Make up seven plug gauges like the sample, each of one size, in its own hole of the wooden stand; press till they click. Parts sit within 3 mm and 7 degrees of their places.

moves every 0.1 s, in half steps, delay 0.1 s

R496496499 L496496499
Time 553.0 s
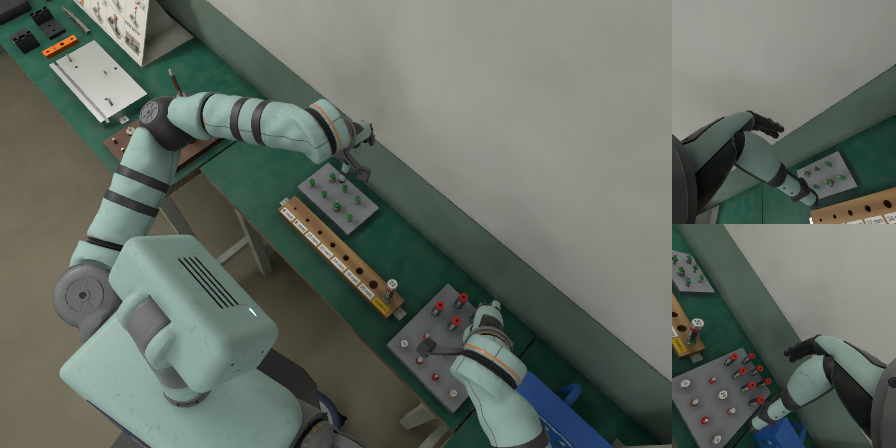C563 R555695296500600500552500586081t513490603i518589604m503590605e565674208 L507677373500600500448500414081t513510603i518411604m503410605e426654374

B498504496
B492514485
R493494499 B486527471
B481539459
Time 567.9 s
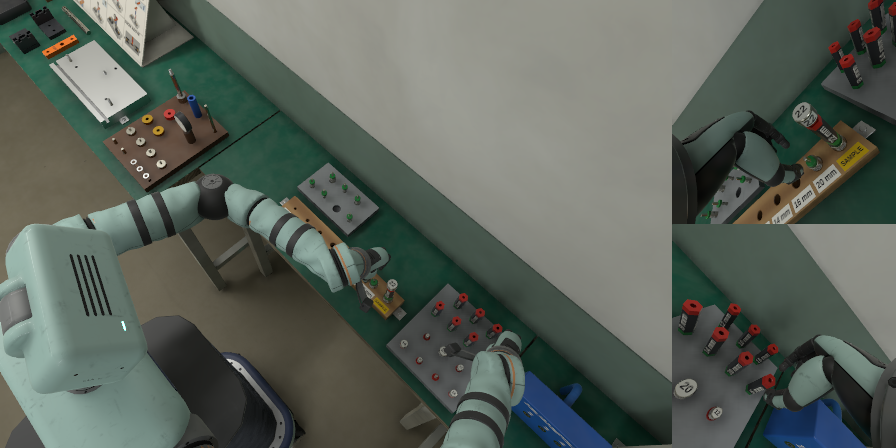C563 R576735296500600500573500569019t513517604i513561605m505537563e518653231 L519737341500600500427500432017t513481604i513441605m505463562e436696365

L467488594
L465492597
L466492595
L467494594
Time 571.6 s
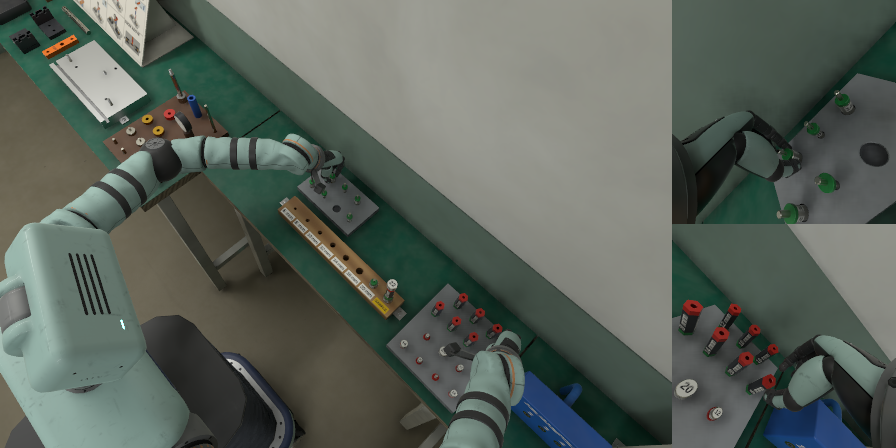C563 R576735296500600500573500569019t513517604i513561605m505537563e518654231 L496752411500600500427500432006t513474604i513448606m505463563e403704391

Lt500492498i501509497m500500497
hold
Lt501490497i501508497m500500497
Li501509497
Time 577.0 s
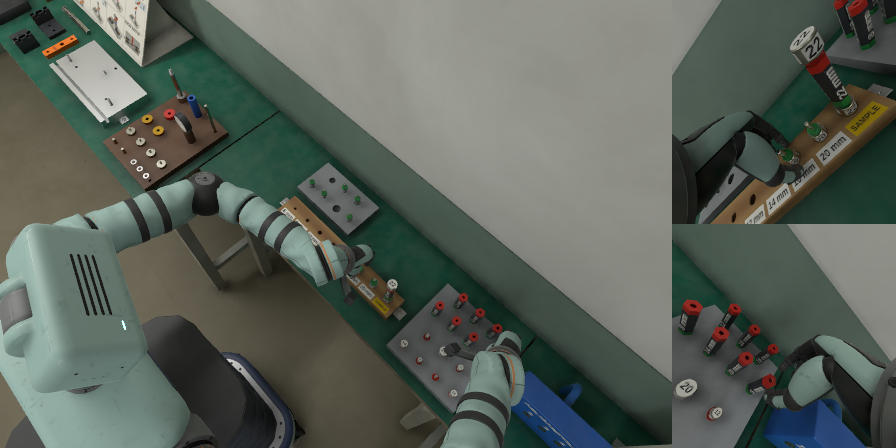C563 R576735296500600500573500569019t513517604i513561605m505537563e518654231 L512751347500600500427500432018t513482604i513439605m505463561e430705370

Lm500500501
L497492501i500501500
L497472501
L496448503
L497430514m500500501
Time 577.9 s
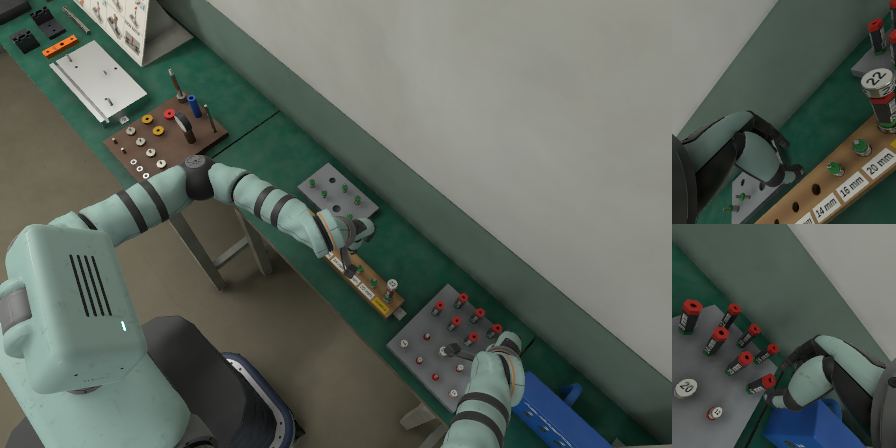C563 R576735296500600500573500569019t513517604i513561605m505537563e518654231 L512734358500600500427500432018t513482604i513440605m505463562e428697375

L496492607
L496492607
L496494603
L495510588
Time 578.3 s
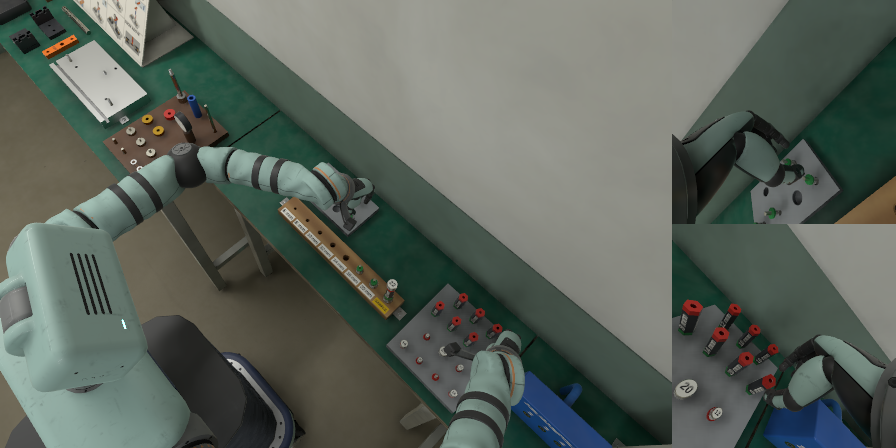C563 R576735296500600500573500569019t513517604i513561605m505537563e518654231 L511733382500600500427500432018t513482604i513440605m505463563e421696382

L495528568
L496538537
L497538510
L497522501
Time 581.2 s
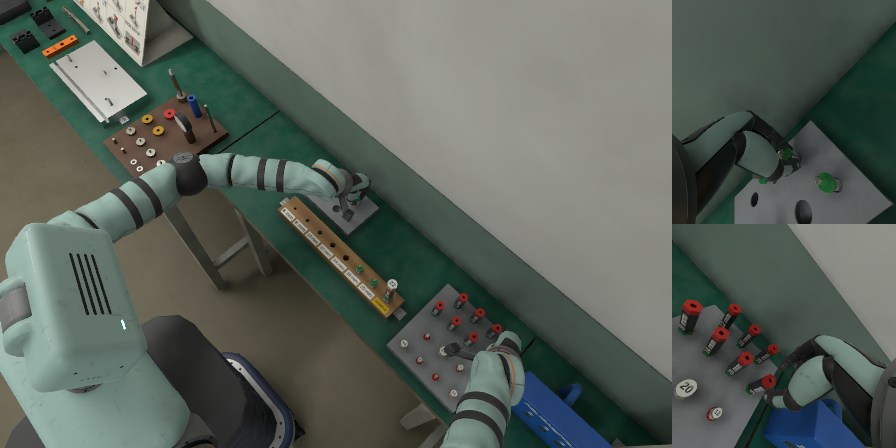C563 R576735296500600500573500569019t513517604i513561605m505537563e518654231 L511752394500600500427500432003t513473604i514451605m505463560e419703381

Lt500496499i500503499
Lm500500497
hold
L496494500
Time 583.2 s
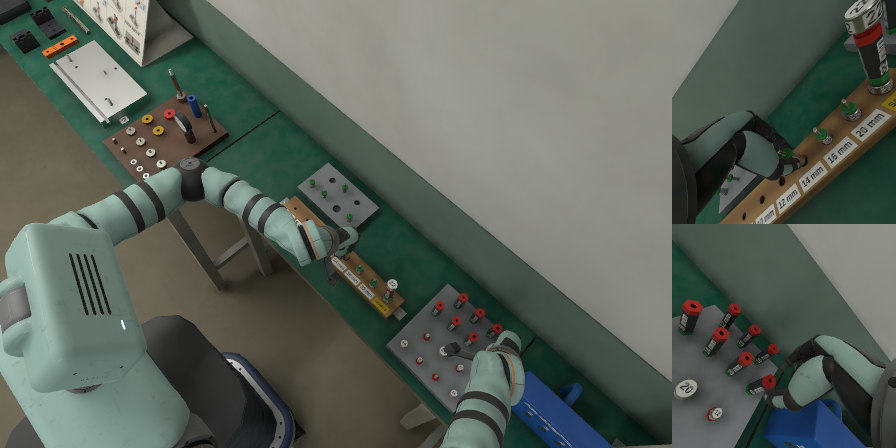C563 R576735296500600500573500569019t513517604i513561605m505537563e518653231 L504746356500600500427500432004t513473604i514450606m506463554e422704379

hold
hold
L498498499
L498500499
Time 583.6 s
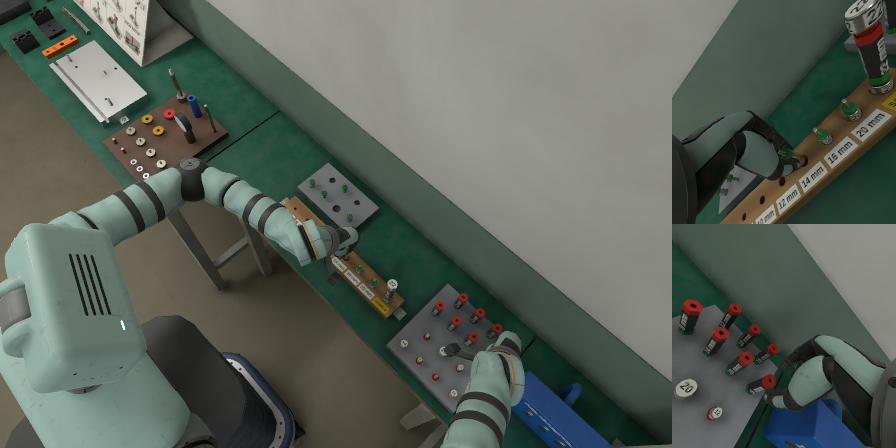C563 R576735296500600500573500569019t513517604i513561605m505537563e518654231 L504746356500600500427500432004t513473604i514450606m506463555e422704379

L496504500
L496506500
L498506499
L498504499
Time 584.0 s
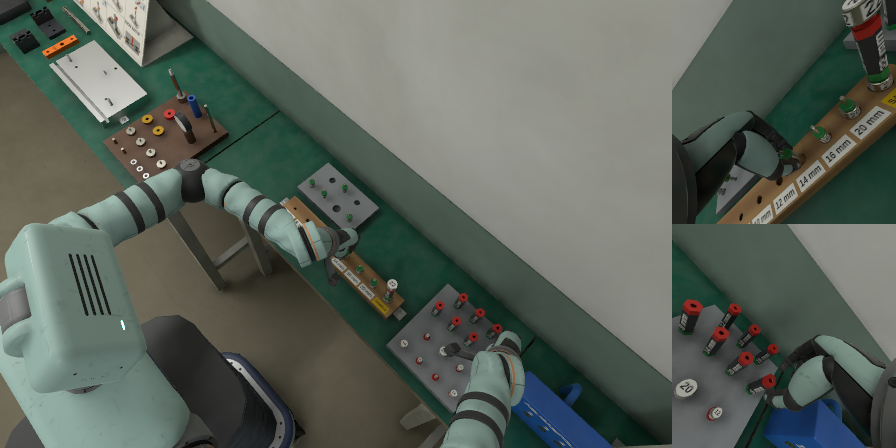C563 R576735296500600500573500569019t513517604i513561605m505537563e518654231 L504748356500600500427500432004t513473604i514450606m506463555e421705378

hold
hold
hold
L496502500
L496508500
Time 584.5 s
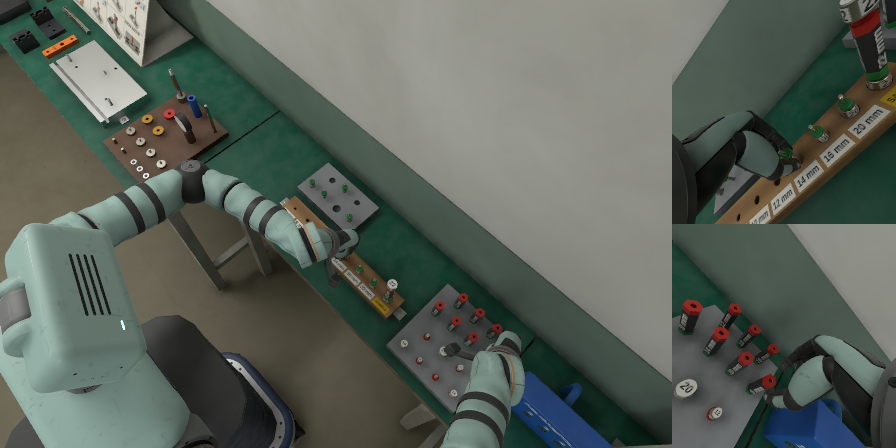C563 R576735296500600500573500569019t513517604i513561605m505537563e518653231 L504749356500600500427500432004t513473604i514450606m506463555e421706378

L498508499
Lt501497499i500503499m500500501
L497498501t500499500i500501500
Lt500501500i500499500m500500499
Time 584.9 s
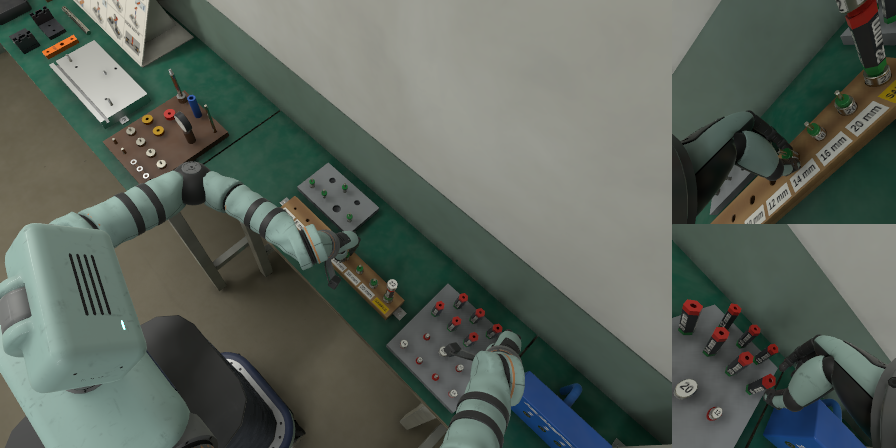C563 R576735296500600500573500569019t513517604i513561605m505537563e518654231 L504751356500600500427500432004t513473604i513450606m506463556e421707378

Lt500501500i500499500m500500499
Lt500502500i500498500
Lt500503500i500497500
Lt500506500i500493500m500500501
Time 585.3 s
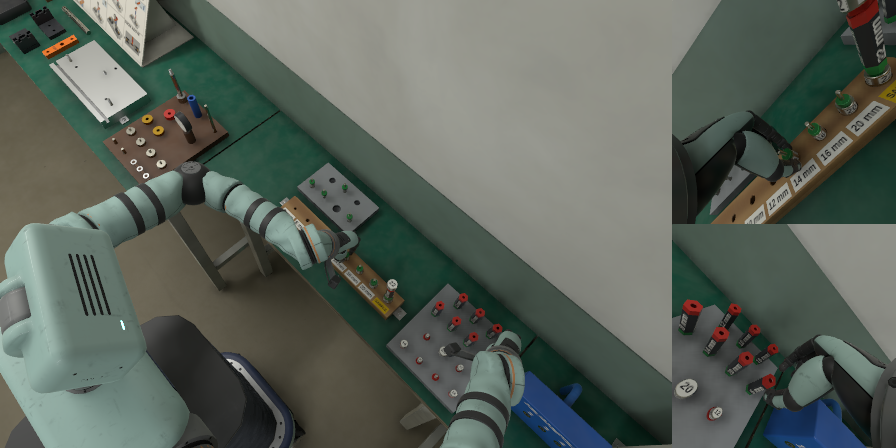C563 R576735296500600500573500569019t513517604i513561605m505537563e518654231 L504751356500600500427500432007t513475605i513448606m506463555e421707378

Lt500507500i500492500m500500504
Lt500504500i499494500
Lt500502500m500500505
hold
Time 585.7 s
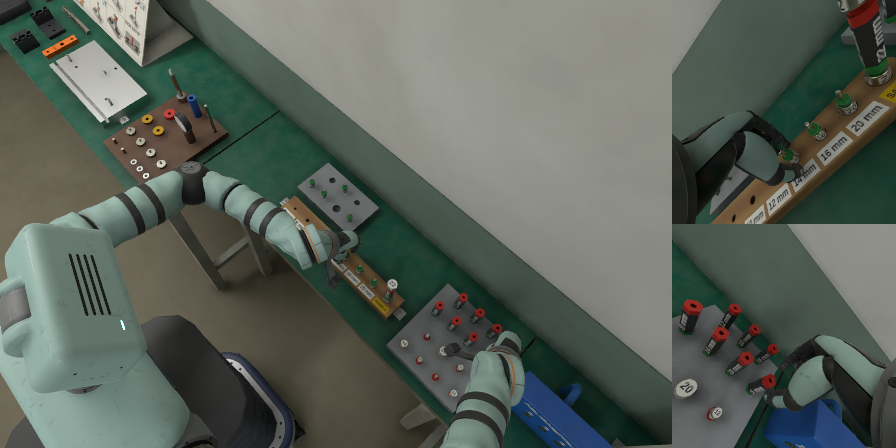C563 R576735296500600500573500569019t513517604i513561605m505537563e518654231 L504751356500600500427500432017t513481605i513440606m506463559e421707378

Lm500500503
hold
hold
L495472502
L493450508
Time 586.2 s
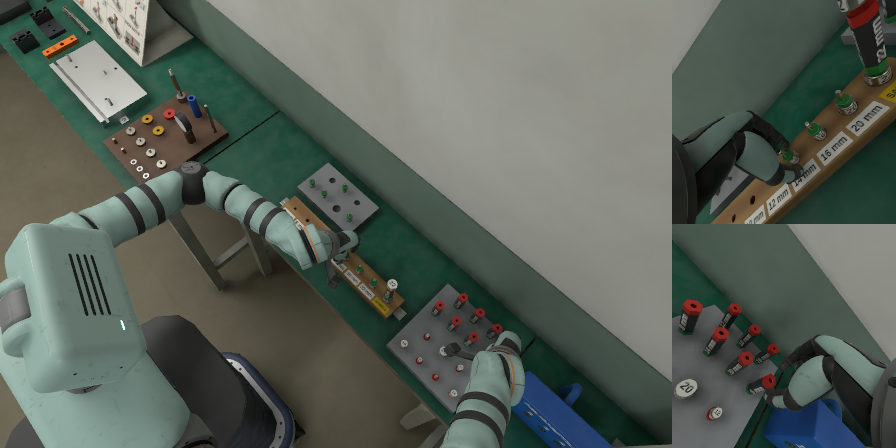C563 R576735296500600500573500569019t513517604i513561605m505537563e518654231 L504750356500600500427500432018t513482605i513440606m506464562e421707378

L482450536
L469458565
L461474583
L458486593
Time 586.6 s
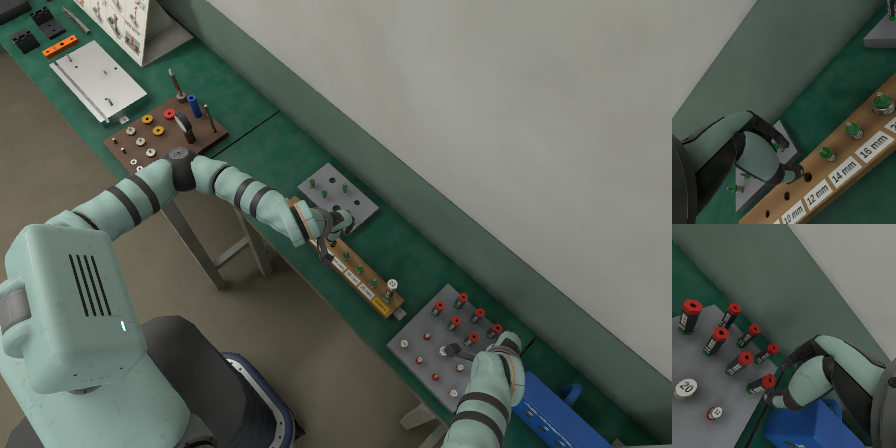C563 R576735296500600500573500569019t513517604i513561605m505537563e518654231 L499740366500600500427500432018t513482605i513440606m506463562e416702383

L457490595
L457492595
L458492593
L459492594
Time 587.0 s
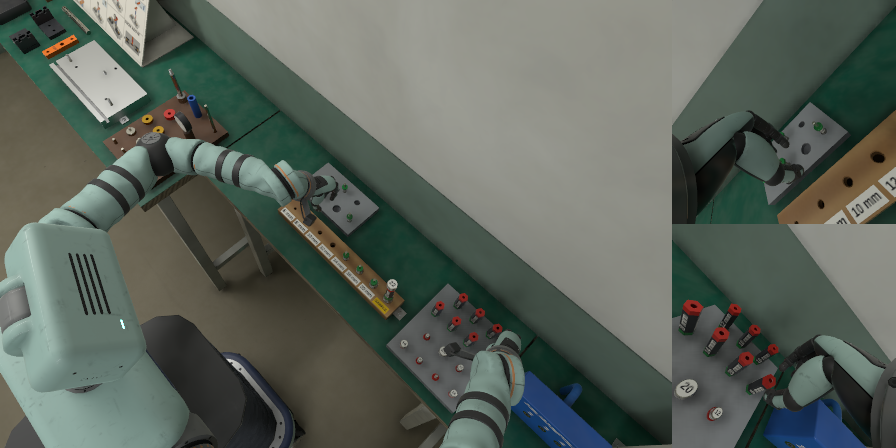C563 R576735296500600500573500569019t513517604i513561605m505537563e518654231 L490739387500600500427500432018t513482605i513440606m506463562e402700392

L462494586e454488518
L467498573
L477510546
L488522521
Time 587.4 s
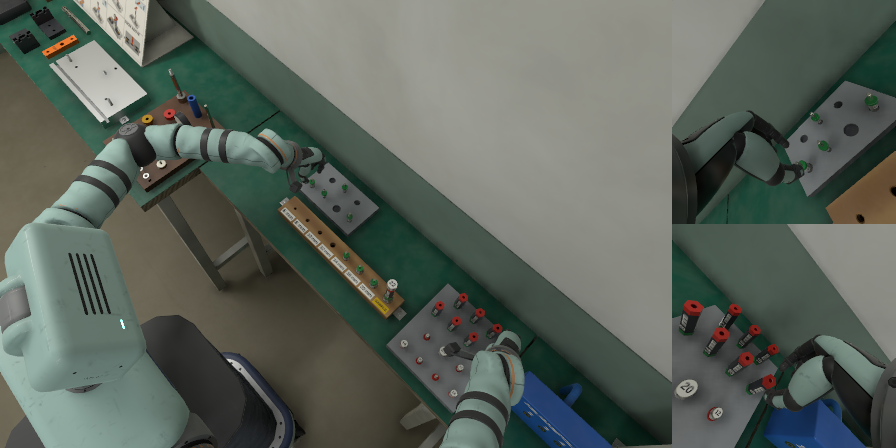C563 R576735296500600500573500569019t513517604i513561605m505537563e518654231 L483739405500600500427500432018t513482605i513440606m506463562e391698396

L496516507
L498506499
hold
hold
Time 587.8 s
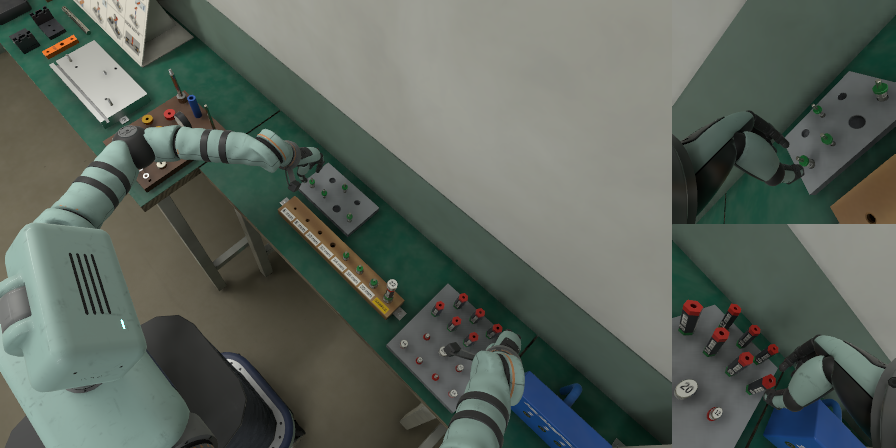C563 R576735296500600500573500569019t513517604i513561605m505537563e518654231 L482742407500600500427500432018t513482605i513440606m506463562e390700396

hold
L498514499
L498532499
L497538501
L497534501t500499500i500502500
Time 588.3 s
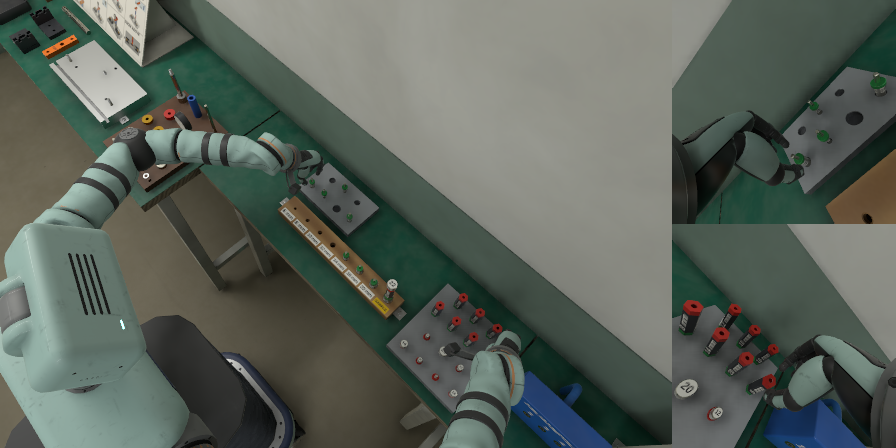C563 R576735296500600500573500569019t513517604i513561605m505537563e518654231 L482746407500600500427500432018t513482605i513440606m506463562e390702396

L498520499t500498500
L496506498
hold
hold
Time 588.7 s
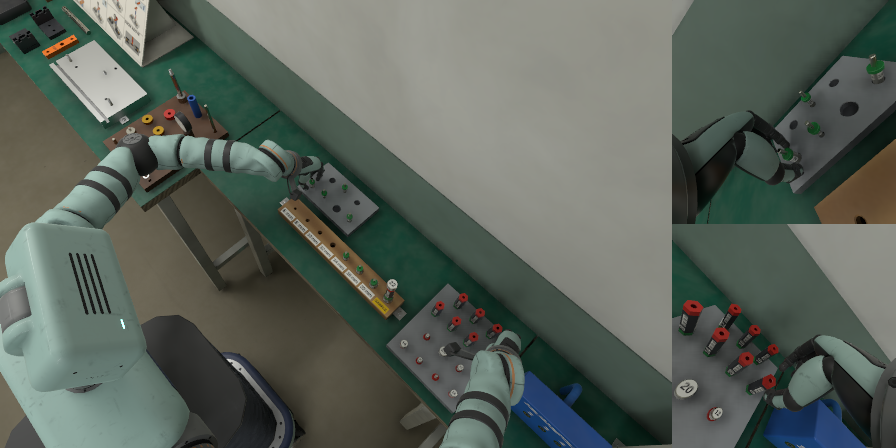C563 R576735296500600500573500569019t513517604i513561605m505537563e518654231 L482752407500600500427500432015t513480605i513441606m506463562e390705395

Lt500497500i500505500
Lt500495500i500507500
Lt500495500i501507500
Lt500496500i501507500
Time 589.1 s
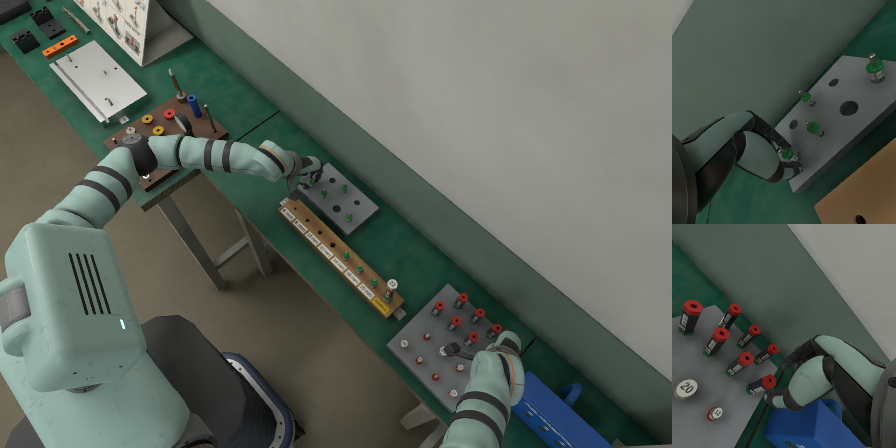C563 R576735296500600500573500569019t513517604i513561605m505537563e518654231 L482752407500600500427500432008t513476605i513447606m506463562e390705395

Lt500496500i501507500
Lt500496500i501507500
Lt500499500i500504499
Lt500496498i501507497
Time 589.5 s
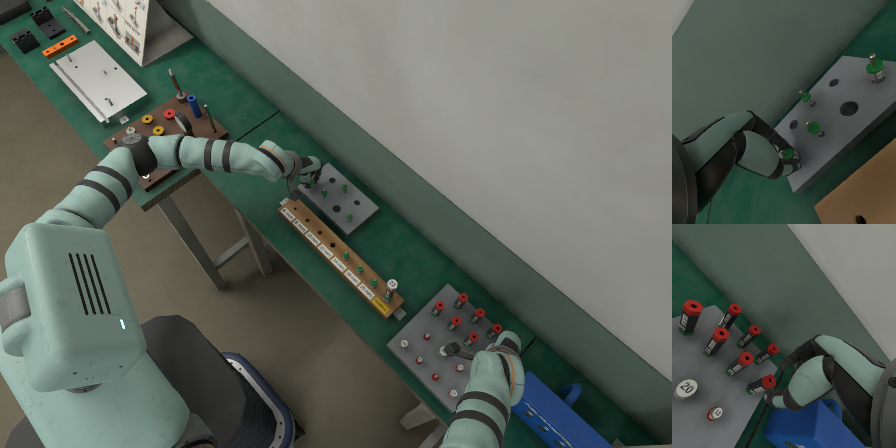C563 R576735296500600500573500569019t513517604i513561605m505537563e518654231 L482752407500600500427500432004t513473605i514451607m506463562e390705395

L498498499t501491497i502511496m500500498
Lt501488496i502512495m500500497
hold
Lm500500497
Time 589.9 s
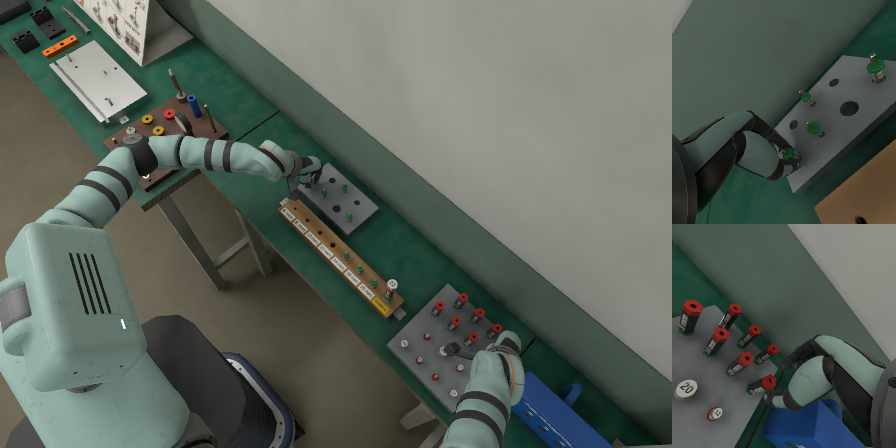C563 R576735296500600500573500569019t513517604i513561605m505537563e518654231 L482752407500600500427500432002t513472604i514453606m506463560e390705395

Lt501492498i502510497
Lt500495499i501507498m500500497
Lt500496499i501506498
L498494499m500500498
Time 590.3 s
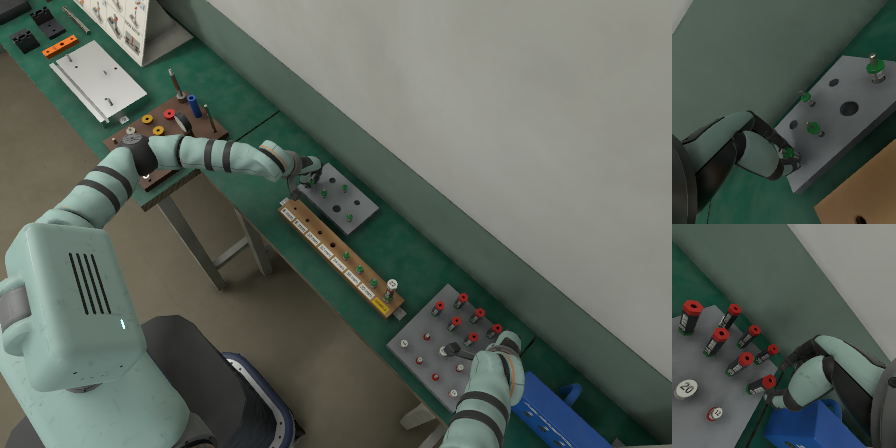C563 R576735296500600500573500569019t513517604i513561605m505537563e518654231 L482752407500600500427500432003t513473604i514452606m506463557e390705395

L498484499
L497468496
L502450485
L508438470
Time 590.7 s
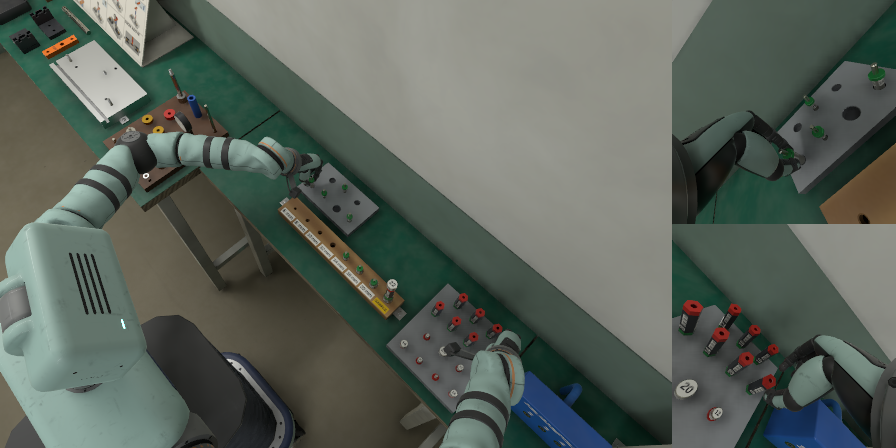C563 R576735296500600500573500569019t513517604i513561605m505537563e518654231 L483746406500600500427500432003t513473604i514453606m506463555e390702395

L515444444
L522460423t501494498m500500501
L526482412t501493498i501507498m499500500
L529500406t501492498i501508497m500499499
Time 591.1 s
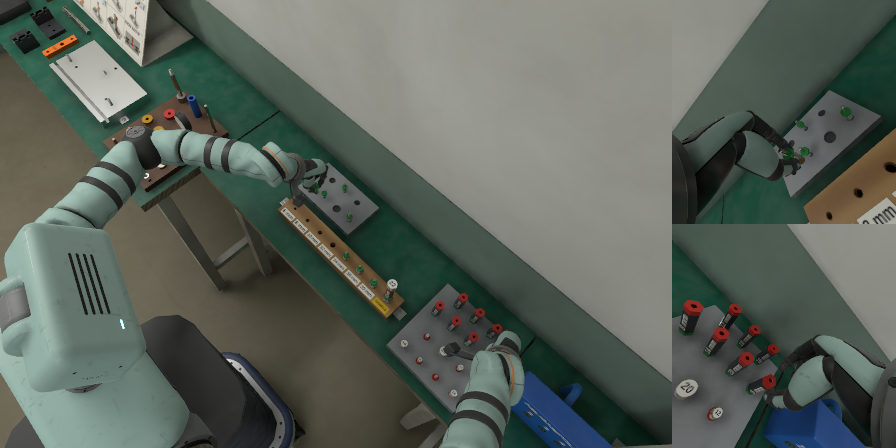C563 R576735296500600500573500569019t513517604i513561605m505537563e518654231 L487738390500600500427500432003t513473604i514453606m506463556e398699394

L529508406t501491498i501510497m500499498
L526510407t501490497i502511496e558504473
L524510415t501489497i502512496m500500498
L519514428
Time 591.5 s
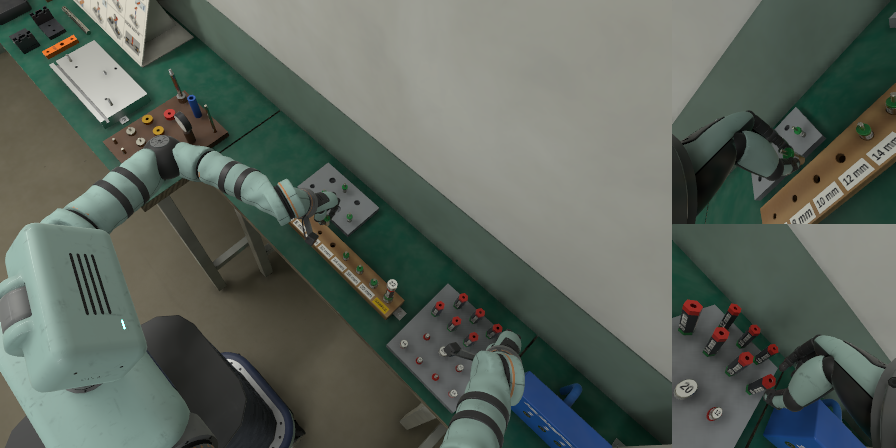C563 R576735296500600500573500569019t513517604i513561605m505537563e518654231 L493740372500600500427500432003t513473604i514453606m506462554e407700390

L510524457
L502528485t501491497i502510496
L497520496t501492498i502508497
L496506500t501495499i501505498
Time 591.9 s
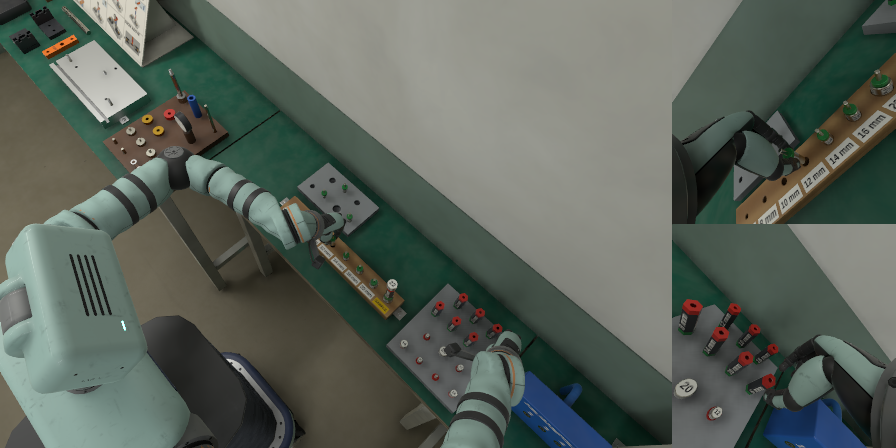C563 R576735296500600500573500569019t513517604i513561605m505537563e518654231 L496746364500600500427500432003t513473604i514453606m506462553e413704385

Lm500500502
L498498499
Lm500500502
hold
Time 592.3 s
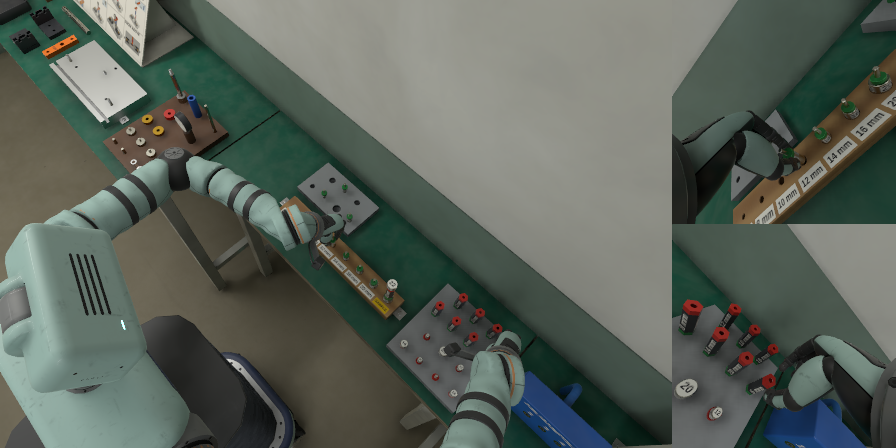C563 R576735296500600500573500569019t513517604i513561605m505537563e518654231 L496746364500600500427500432003t513473604i514453606m506462555e413704385

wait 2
L497498501
L497502501
L497506501
L497506501
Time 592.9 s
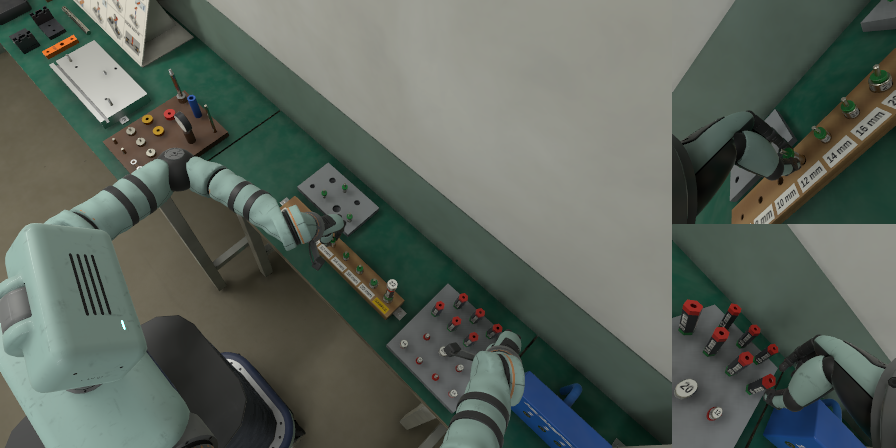C563 R576735296500600500573500569019t513517604i513561605m505537563e518654231 L496747364500600500427500432003t513473604i514453606m506462555e413705385

L496504498
L496502498
hold
hold
